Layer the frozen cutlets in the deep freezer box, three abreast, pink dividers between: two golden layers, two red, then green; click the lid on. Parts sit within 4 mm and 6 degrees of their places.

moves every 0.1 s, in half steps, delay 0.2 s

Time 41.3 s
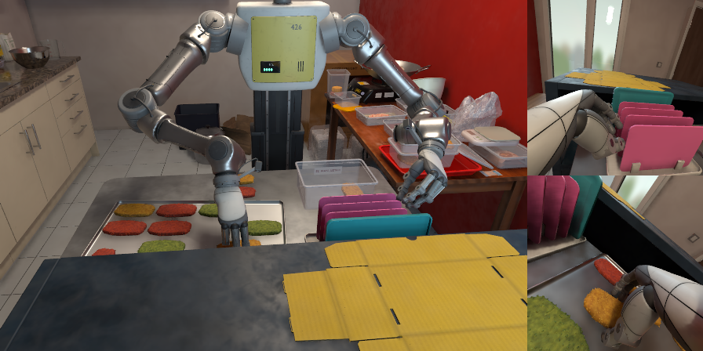C529 R484649428500600498519498402061t512511634i526589636m506588635r489543571e408589509 L586624443434568468473519594015t516465634i526434635m506434636r489457571e642610567

Rt500499500i500495500
Rt500504500i499499500m500498500
Rt501509500i499498499m500495499r500500497
R499502503t501509500
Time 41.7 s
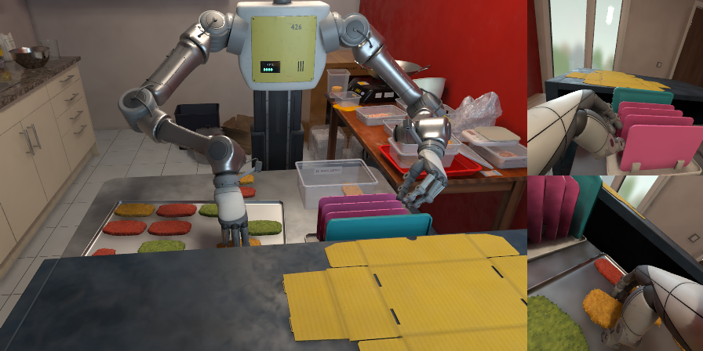C529 R484649428500600498519498402058t512511634i526584636m507586636r489543571e408589508 L586624443434568468473519594015t516465634i526434635m506434636r489457571e642610567

Rt501509500i500497500r500500497
R500500500t501509499i500497500r500500497
R501496502t501509500r500500497
R499478503t501509500r500500497
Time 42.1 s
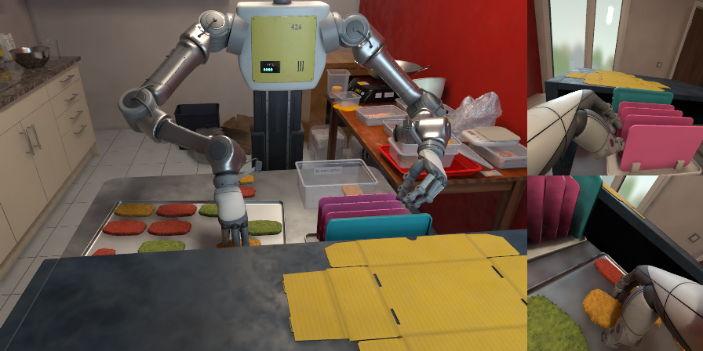C529 R484649428500600498519498402056t512511634i526584635m507584635r489544568e408589508 L586624443434568468473519594015t516465634i526434635m506434636r489457571e642610567

R500458504
R504442509500496500500t500509499m499496499r500501498e490464487
R508438516500492500500
R513440523500486500500
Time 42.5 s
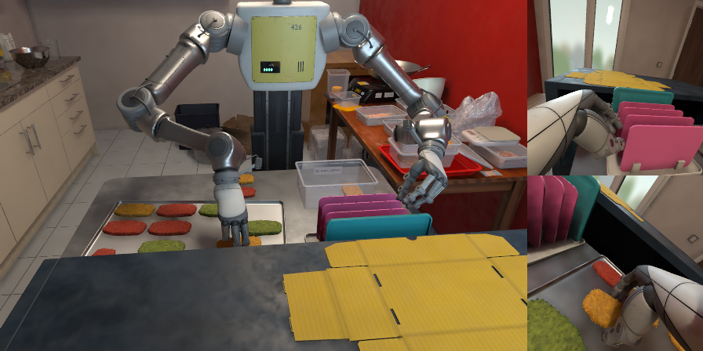C529 R484646428500600498519498402056t512512634i526584635m507584635r489544565e407587508 L586624443434568468473519594015t516465634i526434635m506434636r489457571e642610567

R519450531500482500500t500508499r500501499
R526460541500478500500t500508500i500496500
R529468548500472500500t500508500
R535474557502466499500t500508500
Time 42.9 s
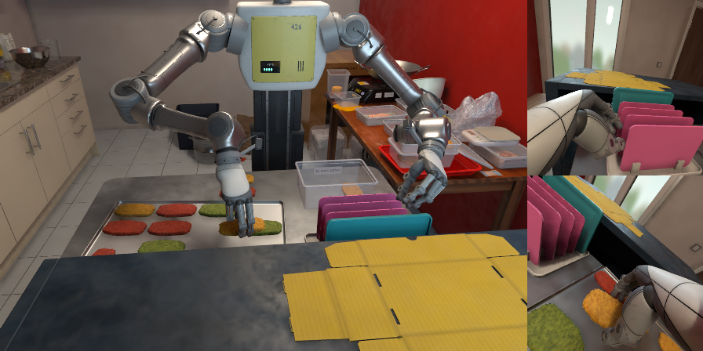C529 R487633432500600497528497404056t512512634i526585635m506584635r489545563e404580507 L586624443434568468473519594015t516465634i526434635m506434636r489457571e642610567

R540476563502464499500t500509499
R544476566500462500500t500509499e493476494
R544476566500462500500t500508499
R545478563502462499500t500508499
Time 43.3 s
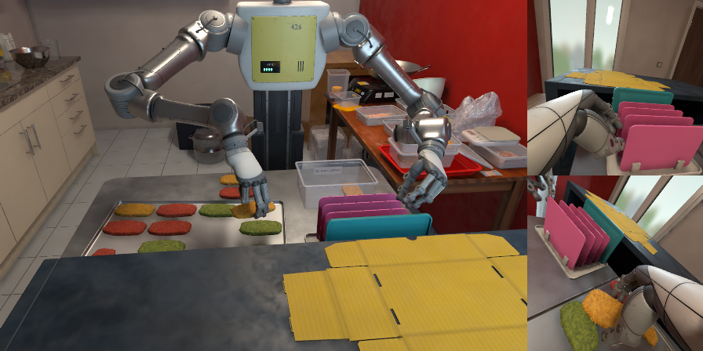C529 R494628443501600498548498413056t512512634i526584636m506584635r489545562e401577507 L586624443434568468473519594015t516465634i526434635m506434636r489457571e642610567

R545482563502462499500t500508499
R548484561502462499500t500508500
R552488560502462499500t500508500
R554492559502460499500t500508500
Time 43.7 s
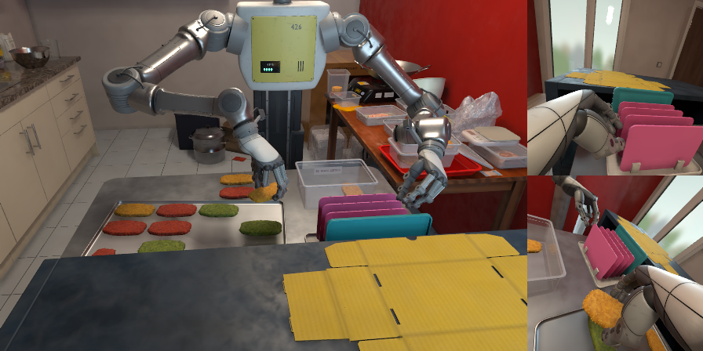C529 R504624456501600498570497429056t512512634i526585636m506584635r489545562e401572505 L586624443434568468473519594015t516465634i526434635m506434636r489457571e642610567

R556494555500460500500t499509499
R558498555500462500500t499509499
R559500552502462499500t499508499
R559500552502462499500t499508499m501496499
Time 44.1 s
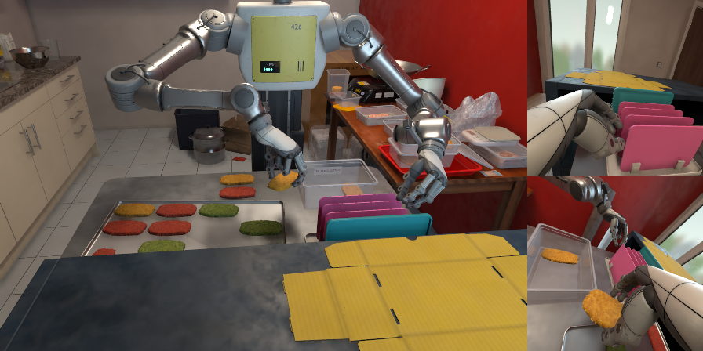C529 R515622468501600498587498452056t512512634i526584636m506584635r489545562e406570501 L586624443434568468473519594015t516465634i526434635m506434636r489457571e642610567

R559500552502462499500t499508500e550486470
R559500552500464500500t499508500e555486470
R558502550500464500500t499509500e555486472
R553502548501466497500t499509499e553488476
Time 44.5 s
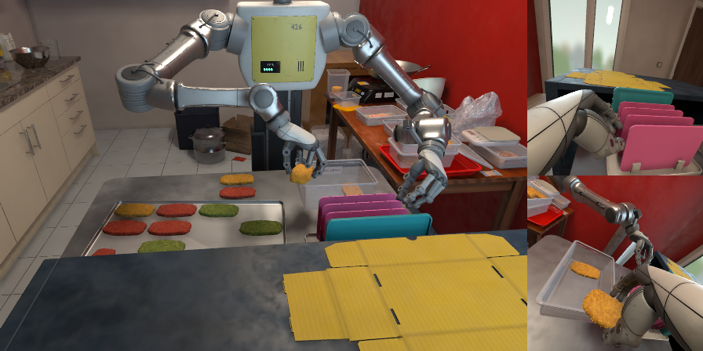C529 R528623478502600499597498477056t512512634i526584636m507584635r489545562e415568496 L586624443434568468473519594015t516465634i526434635m506434636r489457571e642610567

R545500541501472497500t499509499
R532500531500480500500t499508499
R522498523500484500500t499508499
R513498514500490500500t499508500m499496500
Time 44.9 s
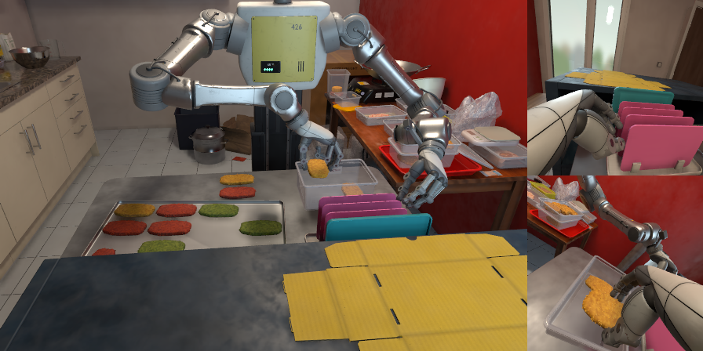C529 R538624487502600500600498499056t512512634i526584636m508584635r489545562e425566491 L587624443434568468473519594015t516465634i526434635m506434636r489457571e642610567

R506498508500494500500t499509500
Rt499509499
Rt499509499
Rt499508499
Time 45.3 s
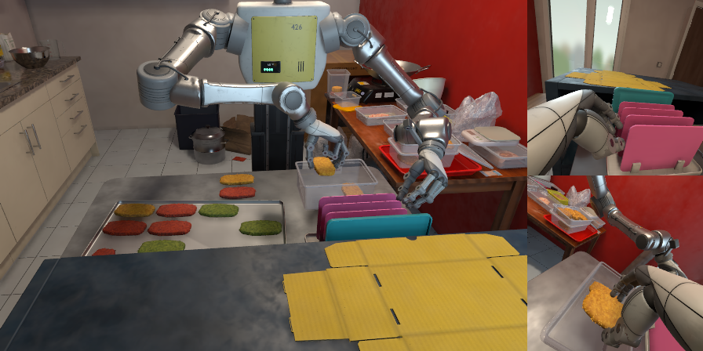C529 R543624491502600500600498509056t512512634i526584636m507584636r489545562e430565489 L586624443434568468473519594015t516465634i526434635m506434636r489457571e642610567

Rt499508499
R497500503t499508499
R497516503501500497500t499508500
R495534504t499508500i499496499
R495554503t499508500m500496499
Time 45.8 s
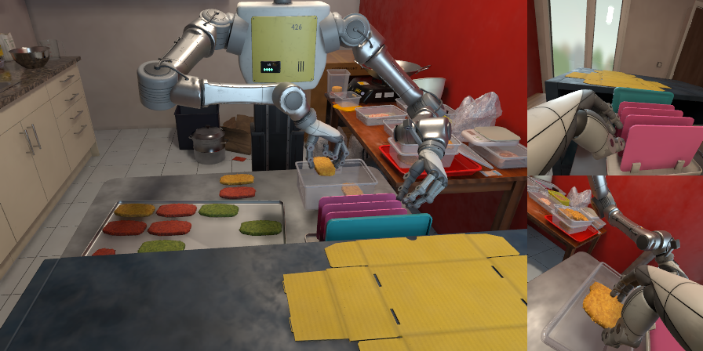C529 R543624491502600500600498510056t512512634i526584636m507584636r489545562e430565489 L586624443434568468473519594015t516465634i526434635m506434636r489457571e642610567

R495566503t499509499
R497570503t499509499
R499564503t499509499
R499552503t499508500
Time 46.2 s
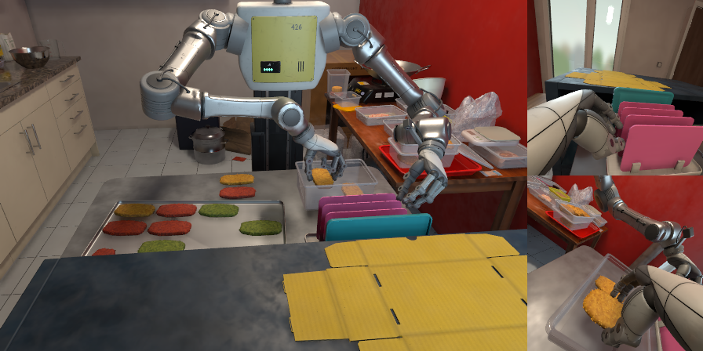C529 R543636491503600501599497510056t512512634i526584635m507584636r489545562e430572491 L586624443434568468473519594015t516465634i526434635m506434636r489457571e642610567

R498538501t499508500
R496528502t499509499
R497520503t499509499i500497500
Rt499509499
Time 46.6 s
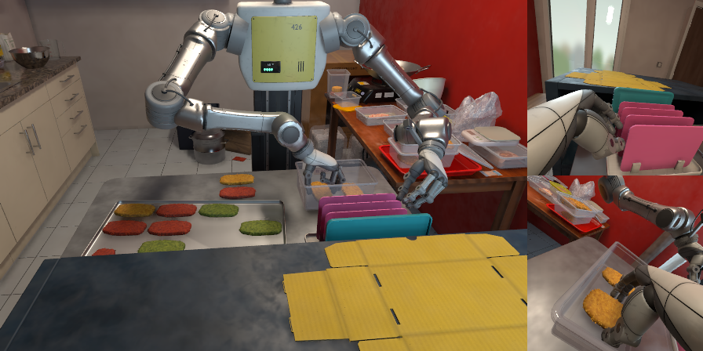C529 R543647491503600501599497510056t512512634i526584635m507584636r489545562e431580494 L586624443434568468473519594015t516465634i526434635m506434636r489457571e642610567

Rt499508499
R498498501t499508499
Rt499508499
Rt499506500i500497500m500497500
Rt500502500i500499500m500499500
R498498501499500503500t500499500i500501500m500501500
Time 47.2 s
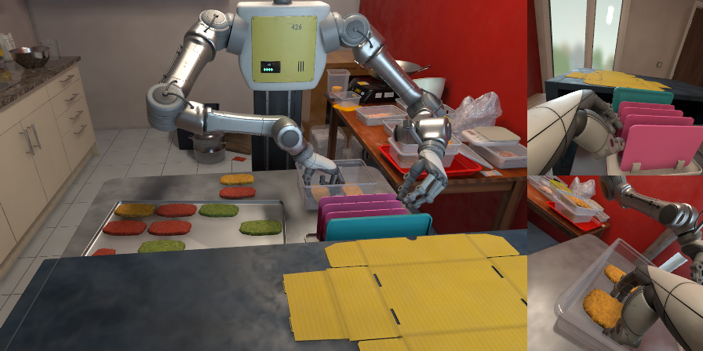C529 R543649491503600500599497510056t512512634i526585635m507584636r489545562e431582495 L586624443434568468473519594015t516465634i526434635m506434636r489457571e642610567

R499498503500500504500
R499496503500500504500t500499500i500501500m500501500
Rt500499500i500501500m500501500
R499498503499500503500t500497500i500503500m500503500
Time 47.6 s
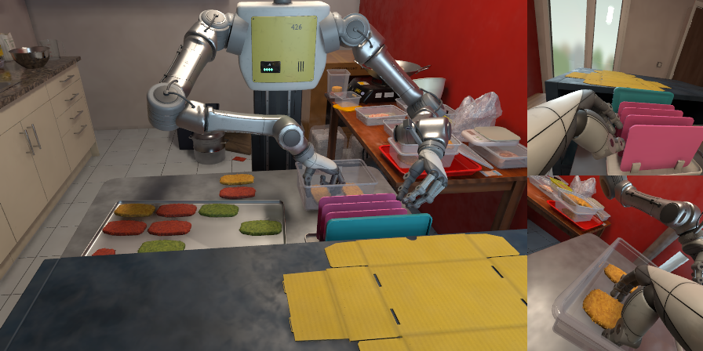C529 R543649491501600500600499510059t512511634i526586636m507586636r489545562e432581494 L586624443434568468473519594015t516465634i526434635m506434636r489457571e642610567

Ri500506500m500506500r500499503
Rt500499500r500499505
R498496501499500503500t501504501i500497500m500497500r500498508
R501492502498500514500t501507501i500492500m500491500r500499506
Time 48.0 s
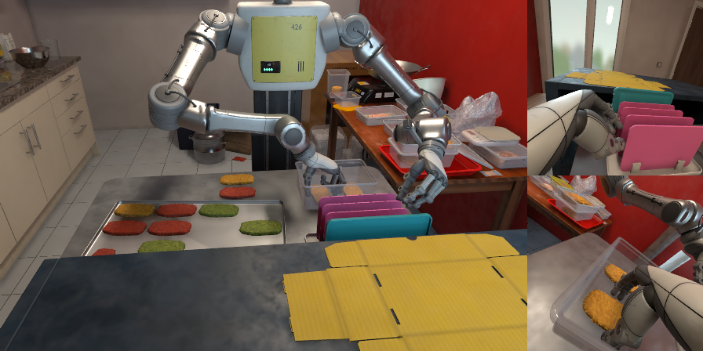C529 R543649491499600500600501510066t512508634i526590636m507590636r489545564e433581494 L586624443434568468473519594015t516465634i526434635m506434636r489457571e642610567

R506490504498500529500t502510500i500489500m500489499
R508488503498500538500t502510500i500495500m500495500
R505488502495500537500t500499500
R496490502496500528500t500502499i499496499m500496499r500500499
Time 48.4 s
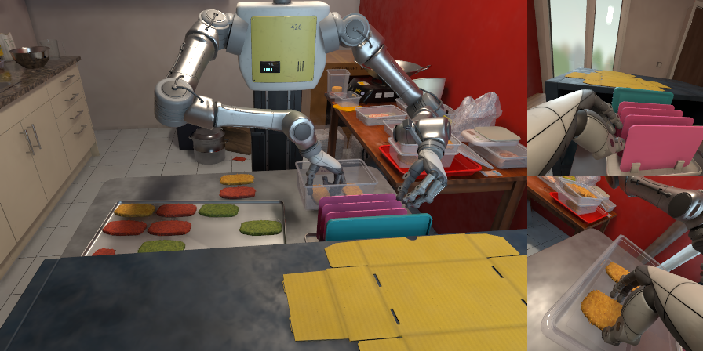C529 R543648491485599499598515510049t513516634i526582636m507582635r489543571e438577491 L586624443434568468473519594015t516465634i526434635m506434636r489457571e642610567

R490494502498500519500t500506499i499494499m500494499r500500497
R486498502498500510500t501504500i500498500m500498500r500500501
R486500502t500500501
R487500500t500501500m500502500r500500502
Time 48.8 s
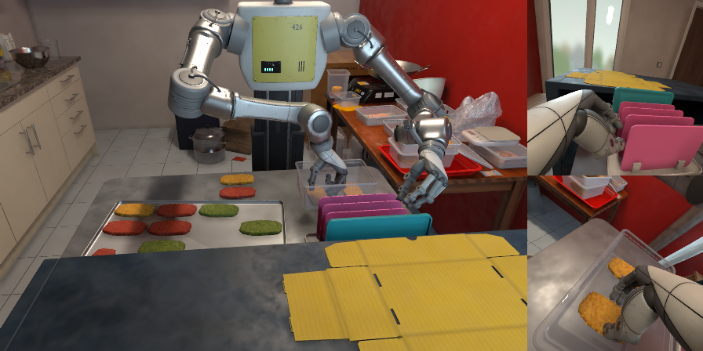C529 R542646491468595497594532509041t514520634i525578635m507578635r489543570e449570487 L587624443434568468473519594015t516465634i526434635m506434636r489457571e642610567

R489500501
R492500502
R492500502
hold
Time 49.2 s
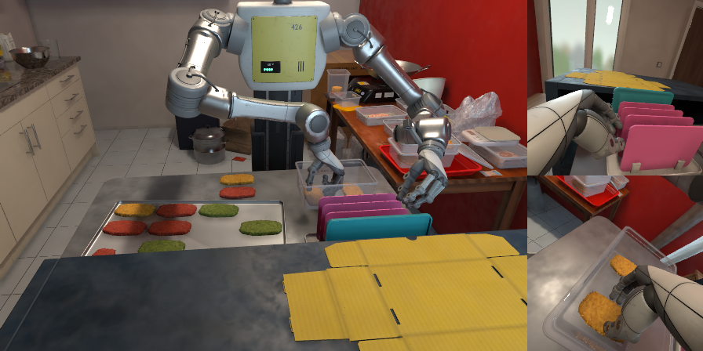C529 R540646491467594496594534509039t514523634i526578635m507579635r489543572e448569487 L586624443434568468473519594015t516465634i526434635m506434636r489457571e642610567

hold
hold
R512482503501500497500t499496500i500505500m500504500
R527464505502500495500t499492500i500508500m500507500e519480493
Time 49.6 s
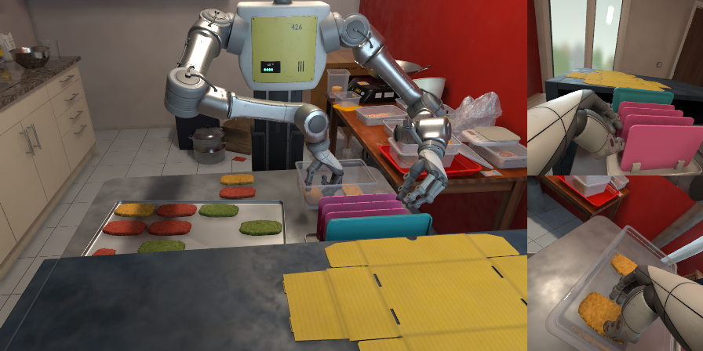C529 R539646491467594496594534509039t514523634i526578635m507579635r489543572e447569487 L586624443434568468473519594015t516465634i526434635m506434636r489457571e642610567

R529450506501500484500t498490500i500510500m500510500e500482496
R522444505503500472500t498491500i500509500m500509500
R515442504503500463500i500505500
R508442498502502462500
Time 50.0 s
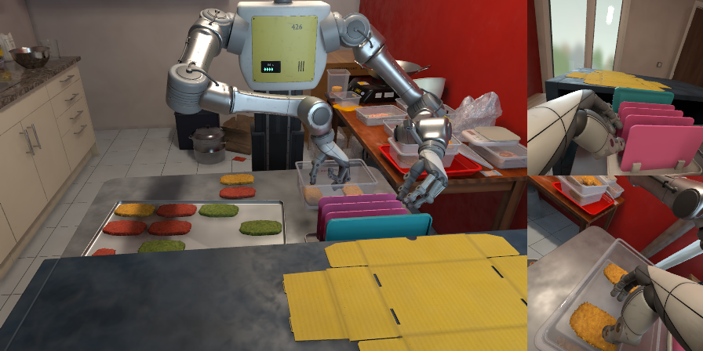C529 R545639491474596498596526509057t513514634i526588635m507588635r489543572e448566486 L587624443434568468473519594015t516465634i526434635m506434636r489457571e642610567

R485452483503512468500
R460462466501524478500
R436476452501534488500
R423486448500538496500
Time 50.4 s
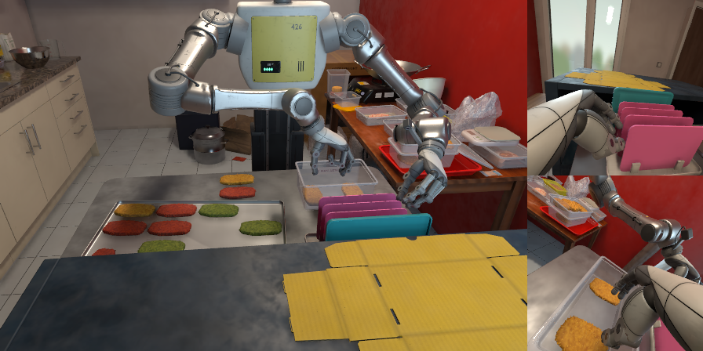C529 R545629489497600500600503504064t512511634i526591635m507591635r489543572e436569488 L586624443434568468473519594015t516465634i526434635m506434636r489457571e642610567

R417492444499540498500
R419492443500540500500
R419492443500540500500
R420490442500540500500
